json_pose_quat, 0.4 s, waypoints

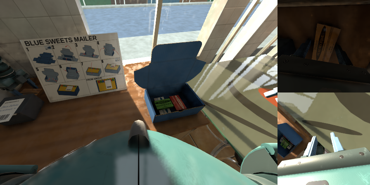R 323 -513 145, 18 23 -96, -30 -91 -28, 40. L 464 633 15, -1 0 -100, 100 1 -1, 73. Base. Head 0 49. Camera 107 0 416, 66 0 -75, 0 -100 0
{"right": {"position": [0.323, -0.513, 0.145], "rotation": [0.130, -0.975, 0.164, -0.071], "gripper": 0.040}, "left": {"position": [0.464, 0.633, 0.015], "rotation": [0.004, -0.704, -0.710, 0.002], "gripper": 0.073}, "base": [0.000, 0.000, 0.000], "head": [-0.001, 0.851]}

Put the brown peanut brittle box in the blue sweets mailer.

{"left": {"gripper": 0.043}}
